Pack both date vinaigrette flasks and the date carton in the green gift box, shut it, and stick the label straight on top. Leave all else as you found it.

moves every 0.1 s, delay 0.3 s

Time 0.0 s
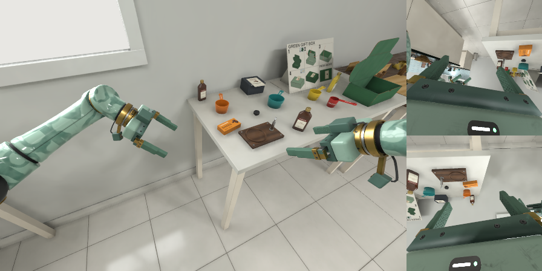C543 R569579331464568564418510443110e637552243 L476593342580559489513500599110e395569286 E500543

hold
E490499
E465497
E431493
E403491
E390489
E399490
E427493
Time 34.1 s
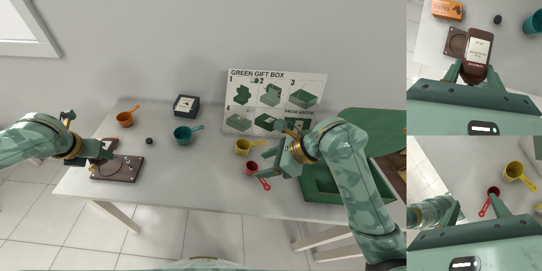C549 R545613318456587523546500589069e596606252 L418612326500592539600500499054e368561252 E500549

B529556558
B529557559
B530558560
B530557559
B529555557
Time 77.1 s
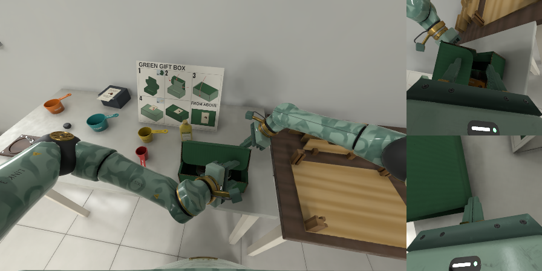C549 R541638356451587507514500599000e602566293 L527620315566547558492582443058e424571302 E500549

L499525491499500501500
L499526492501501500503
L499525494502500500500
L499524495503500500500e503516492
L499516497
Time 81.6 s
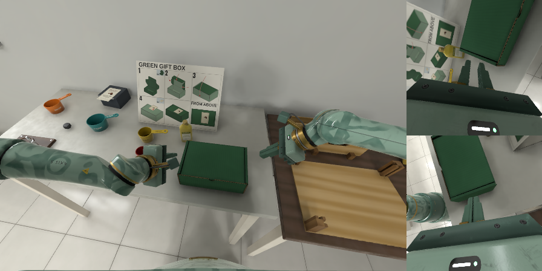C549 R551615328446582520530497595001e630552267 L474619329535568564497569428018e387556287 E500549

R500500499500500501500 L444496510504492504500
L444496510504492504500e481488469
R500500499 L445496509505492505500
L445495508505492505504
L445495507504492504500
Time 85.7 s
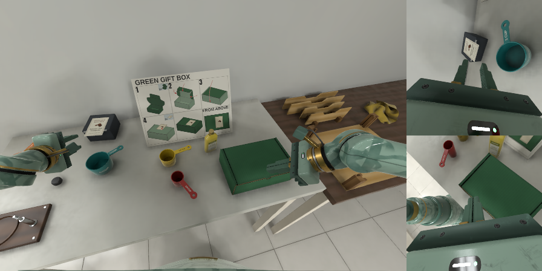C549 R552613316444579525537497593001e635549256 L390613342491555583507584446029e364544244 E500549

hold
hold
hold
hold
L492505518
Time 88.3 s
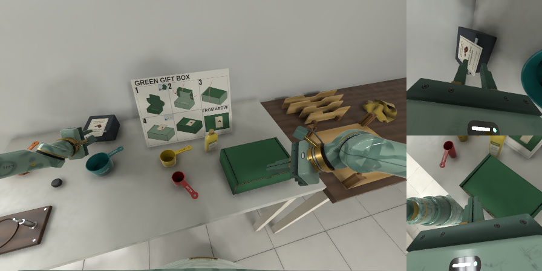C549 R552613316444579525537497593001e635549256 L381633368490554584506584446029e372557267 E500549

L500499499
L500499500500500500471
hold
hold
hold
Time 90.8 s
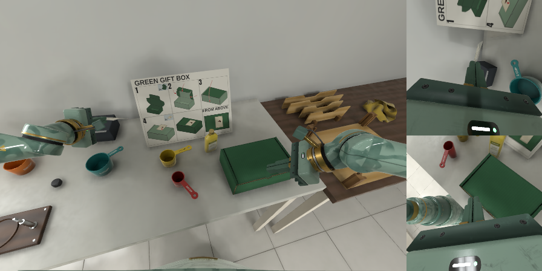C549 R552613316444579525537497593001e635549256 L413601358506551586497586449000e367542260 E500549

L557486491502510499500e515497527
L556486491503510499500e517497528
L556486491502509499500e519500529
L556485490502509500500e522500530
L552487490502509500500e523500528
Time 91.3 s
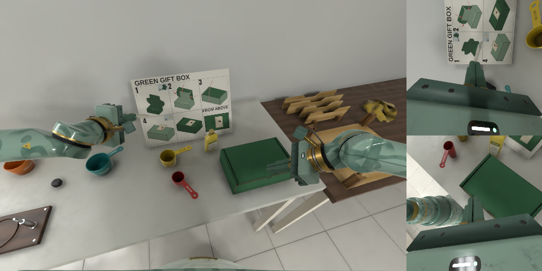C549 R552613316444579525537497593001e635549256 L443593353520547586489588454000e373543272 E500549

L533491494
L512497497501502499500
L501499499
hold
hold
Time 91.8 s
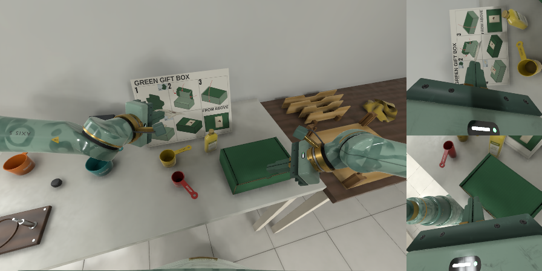C549 R552613316444579525537497593001e634549256 L469586349533544584483590459000e383542285 E500549

hold
hold
B499496503
B498491507
B497487510
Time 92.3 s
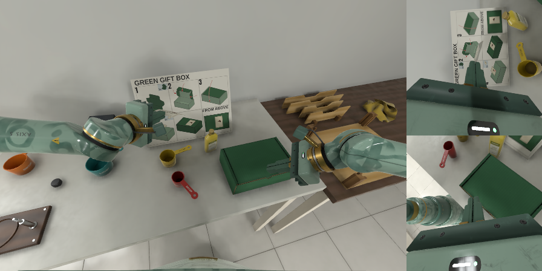C549 R552613316444579525537497593001e635549256 L469586349533543584484590460000e383542285 E500549

L502499499500500501500 B496483513
B496478517
B495474520
B494470523
B493466526
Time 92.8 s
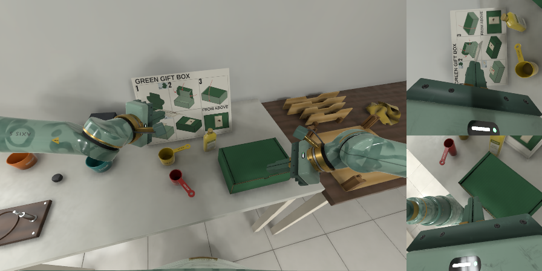C549 R552613316444579525537497593001e634549256 L469586349533544584483590460000e382542287 E500549

B492463528
B492460530
B492456533
B491454535
B490452536
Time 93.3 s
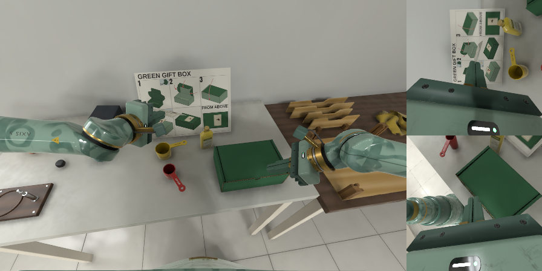C549 R552613316444579525537497593001e633549255 L469586349533544584483590460000e382542287 E500549

B490451537
B491449538
B491449539
B490448540
B490447540
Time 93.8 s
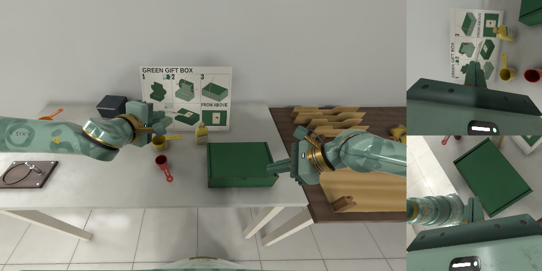C549 R552613316444579525537497593001e633549255 L469586349533544584483590460000e381542288 E500549

B490448538
B490450538
B490450538
B491452536
B491455534
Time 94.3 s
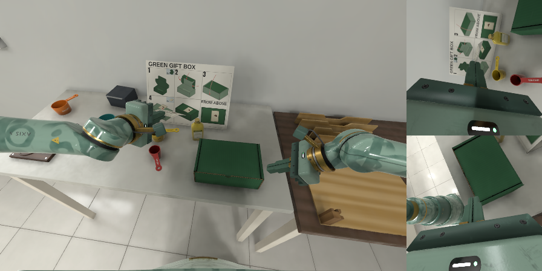C549 R552613316444579525537497593001e632549255 L469586349533544584483590460000e381542288 E500549

B492457533
B492459531
B493462529
B493466525
B494470522
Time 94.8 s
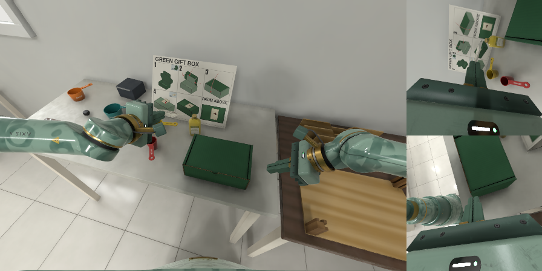C549 R552613316444579525537497593001e633549255 L469586349533544584483590460000e382542288 E500549

B494474520
B495478517
B496483513
B498487510
B498491507
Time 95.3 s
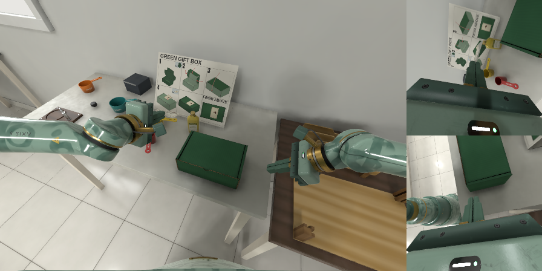C549 R552613316444579525537497593001e635549256 L469586349533544584483590460000e383542286 E500549

hold
hold
hold
hold
hold
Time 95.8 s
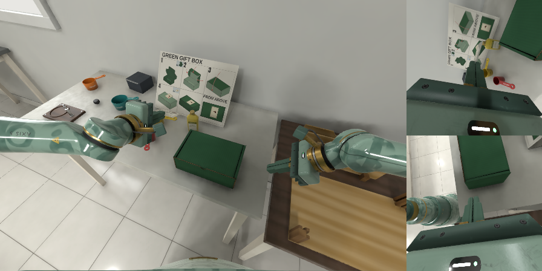C549 R552613316444579525537497593001e634549256 L469586349533544584483590460000e383542286 E500549

hold
hold
hold
hold
hold
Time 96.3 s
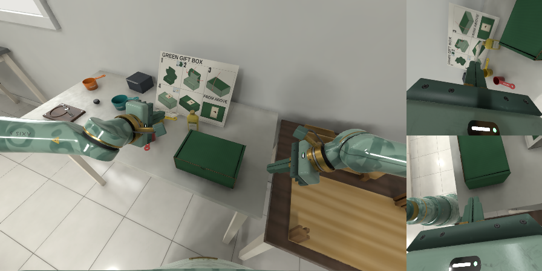C549 R552613316444579525537497593001e635549256 L469586349533544584483590460000e383542286 E500549

R492500515 L521510495
R484500531 L541521491
R482501540 L552526491
R482500540 L552526490e548527529
R481499538 L552525488
R482499534 L550525487
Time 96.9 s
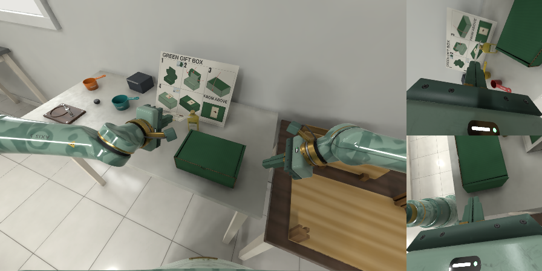C549 R548613322444579525537497593001e632551263 L477591347533544584483590460000e390547292 E500549

R489500523 L551525488
L547523489e547525507
L531515492
hold
R499499499
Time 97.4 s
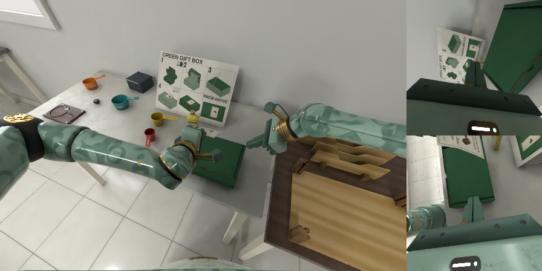C549 R540613340443579524537498593001e622555278 L504604341533544584484590460000e416563302 E500549

L498499500499501499500
hold
hold
hold
hold
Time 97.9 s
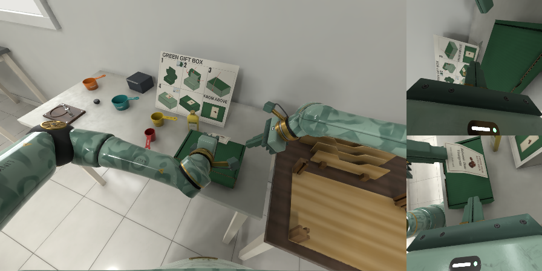C549 R540613340444579525537497593001e622556278 L512608340534544583484590459000e424567303 E500549

L498512502
L498522503500501501500
L497523498
L496517492
L495515490
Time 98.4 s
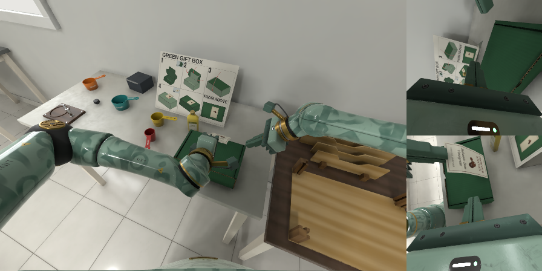C549 R540613340444579525537497593001e622555278 L512610340534544583484590459000e423567303 E500549

L496515490e500509496
L497515491e501508497
L497515492e501509496
L497515493e500509495
L497515494e501508495
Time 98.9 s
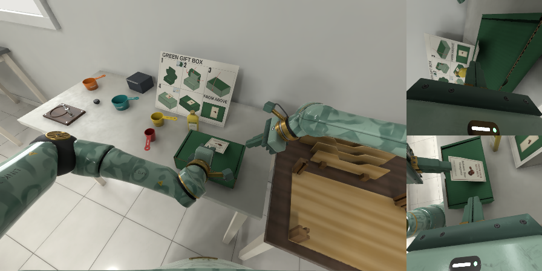C549 R540613340444579525537497593001e622555278 L510620337534544583483590459000e423572301 E500549

L498514495e502507496
L499513497501500500510e502506497
L499507498500500500508
L499500499500500500504
L500496499
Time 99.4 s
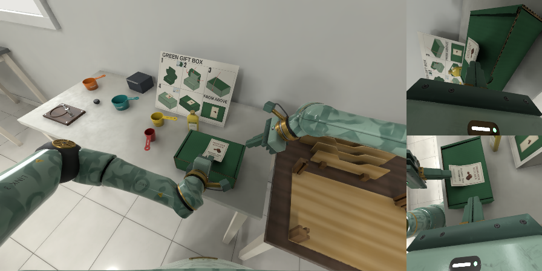C549 R540613340444579525537497593001e622555278 L509628334534544583483590459000e423576299 E500549

L500496500
L500497500
hold
hold
hold
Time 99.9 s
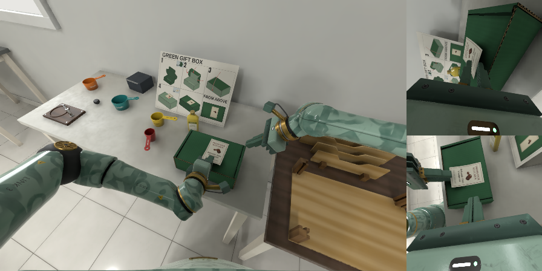C549 R540613340444579525537497593001e622555278 L508628334534544583483590460013e423577298 E500549

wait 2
L496498491
L491497482
L483497476
R497501501 L476501476e479504491
R484506510 L478513482496500501500
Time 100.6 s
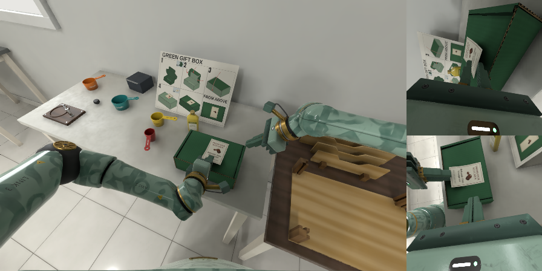C549 R540613340444579525537497593001e622555278 L508628332534544583483590460013e422577298 E500549

R470511520 L485525491493500503500
R463514526 L494530500491499504500
R462515526e464510530 L499529505492499504500e509499503
R463514525 L503519507495500502500
R465515523 L504508508
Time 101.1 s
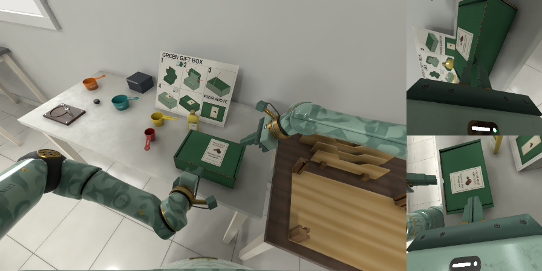C549 R533615344443579525537497593001e617558284 L499632323534548581481587455013e414579294 E500549

R476520515 L502502506
R488523508
R497520503
R500514500 L501499500
hold
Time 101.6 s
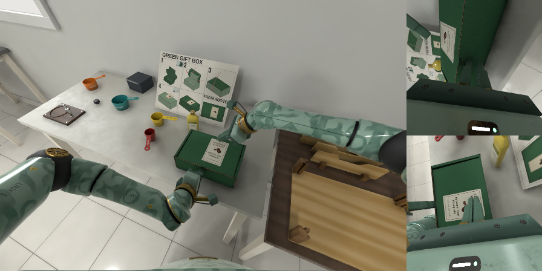C549 R516624356443579524536498593001e599564296 L499641326531556577479583449013e418579295 E500549

R500502500500500500500
hold
hold
R498502496
R496502490
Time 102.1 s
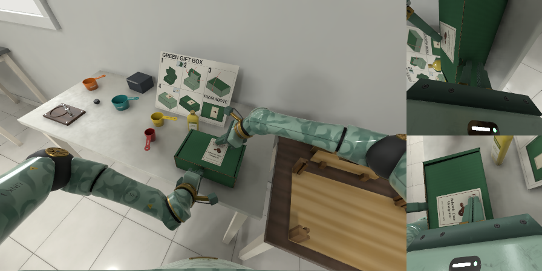C549 R515630357443579525537497593000e596568296 L499641326531556577479583449013e418579295 E500549

R492502482500500500497
R490503476
R489503473
R489503473
R489502473
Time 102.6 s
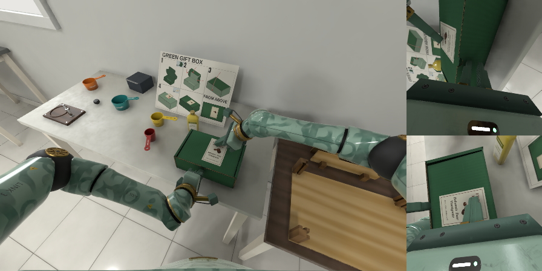C549 R514631354443579525537497593000e598568295 L499641326531556577479583449013e418579295 E500549

R489502474 L500500501
R489502473e502502498
R490502475
R494501484
R497501494
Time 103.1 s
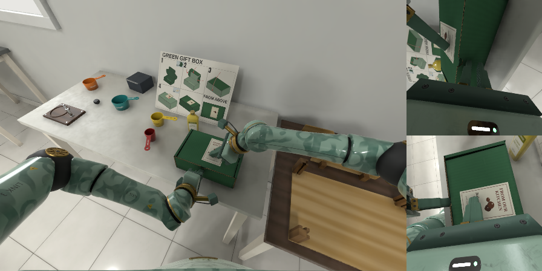C549 R508631341444579525537497593000e600570292 L499641326531556577479583448013e418579295 E500549

hold
hold
R500488499
R503476498499500500516 L498498500500500500508
R515471495 L483490498
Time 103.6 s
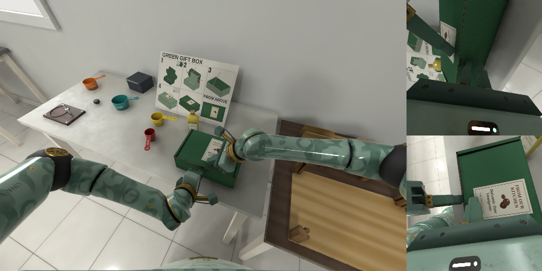C549 R506631334444579525537497593000e601570292 L499641326531556577479583449013e418579295 E500549

R527474489500500500531 L468480497500500500519
R534475485 L460475502e460472497
R538476484500500500518 L459471510500500500516e461464497
R540477485 L460470516e461462494
R540477484499499500518 L460470517500500500517e462462489
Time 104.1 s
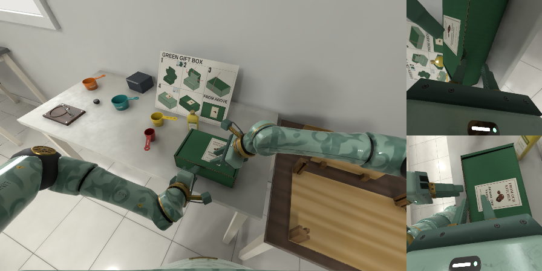C549 R510622332444579525537498593031e608564289 L495638325531556577479583449035e410576294 E500549

R539476484 L460471516e463464484
R537477485500500500500 L462472515e467465482
R524486490 L476482509
R509495496 L492493503
hold
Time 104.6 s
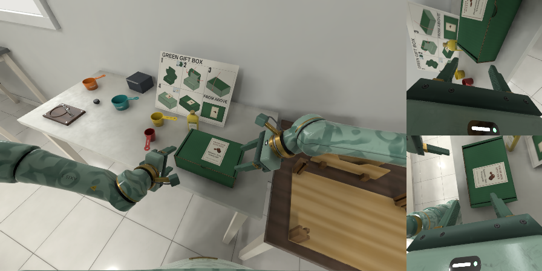C549 R532609323444579524537498593070e625553275 L471622333532556577479583449070e390557290 E500549

hold
hold
hold
hold
hold
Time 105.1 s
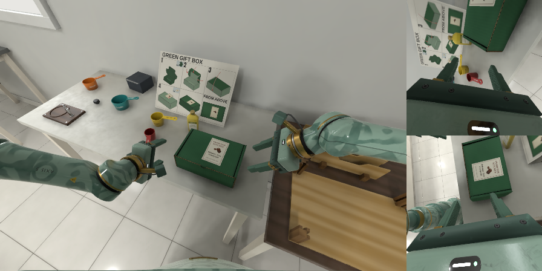C549 R538605320444579525537498593070e629550268 L465617335531556577479583448070e385551286 E500549

L500499499
hold
hold
hold
hold
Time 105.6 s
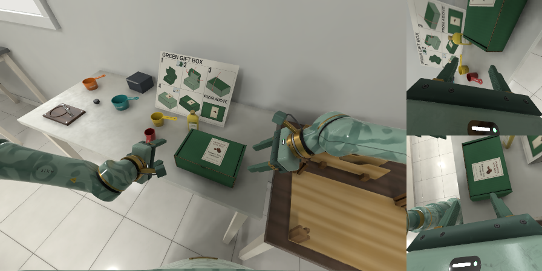C549 R538605321444579525537498593070e629550269 L465617335531556577479583448070e385551286 E500549

hold
hold
hold
hold
hold
